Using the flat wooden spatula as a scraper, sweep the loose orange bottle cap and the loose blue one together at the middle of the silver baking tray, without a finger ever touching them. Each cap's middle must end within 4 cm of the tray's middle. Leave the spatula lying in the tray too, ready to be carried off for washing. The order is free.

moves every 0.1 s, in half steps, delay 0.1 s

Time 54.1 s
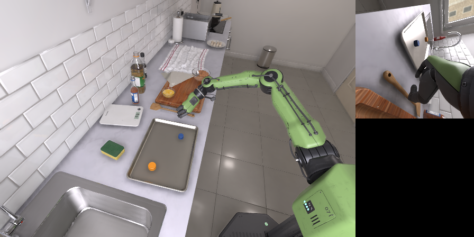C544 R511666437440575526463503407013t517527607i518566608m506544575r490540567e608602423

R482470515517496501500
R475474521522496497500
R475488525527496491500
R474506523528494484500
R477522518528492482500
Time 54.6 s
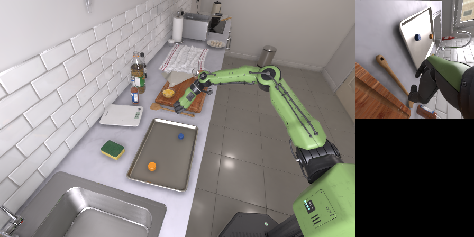C544 R506662443443572538468524408013t517527607i518566608m506544575r490540567e598595417

R481530513523492482500
R487528511518494484500
R492520507511496490500
R495512504506496494500
R498506501503498497500
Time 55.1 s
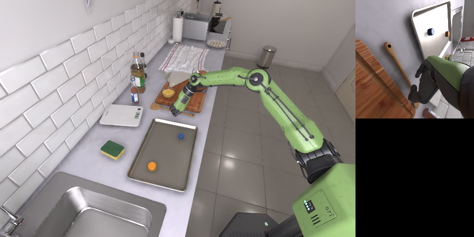C544 R503668446449573546477539411013t517527607i518566608m506544575r490540567e588595412

hold
hold
hold
R499494503497504499500
R497490503496510499500
R493488504495516497500
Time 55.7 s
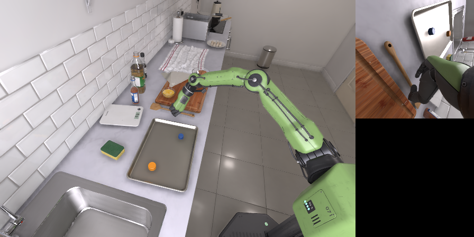C544 R502667446450573546476540411013t517527607i518566608m506544575r490540567e587596411

R489490506494520494500
R489498506497518492500
R491508503500510494500
R496510501501504496500
R498502501
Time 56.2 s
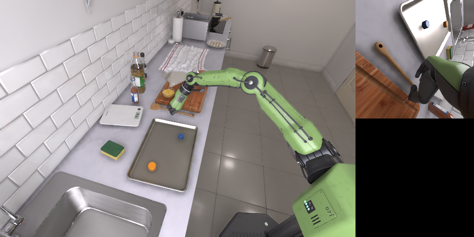C544 R501667447460577550467539414013t517527607i518566608m506544575r490540567e583596409

hold
R500500500500500500500
hold
R500504500499502498500
R502508499497504499500
R503510497497506499500
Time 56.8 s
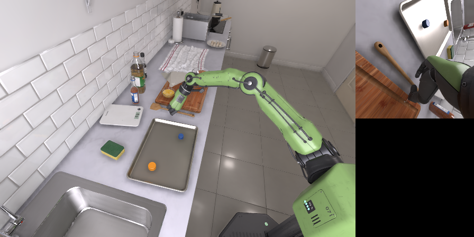C544 R501668448461577551466539414013t517527607i518566608m506544575r490540567e582597408

R503510497496506499500
R504510499497506499500
R504512499497506499500
R504512499497506497500
R503510497497506499500
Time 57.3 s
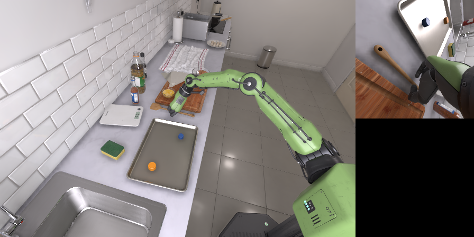C544 R502671447465579550462537415013t517527607i518566608m506544575r490540567e582598408

R502510499496510501500
R502512499495512504500
R503512501496514506500
R503516501496514506500
R498502501500500500500
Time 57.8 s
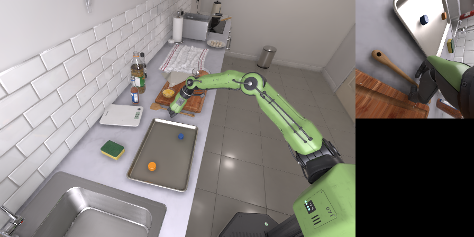C544 R502672447468580551454534418012t517527607i518565607m506543575r490540567e583598409

hold
hold
hold
Ri499501501
hold
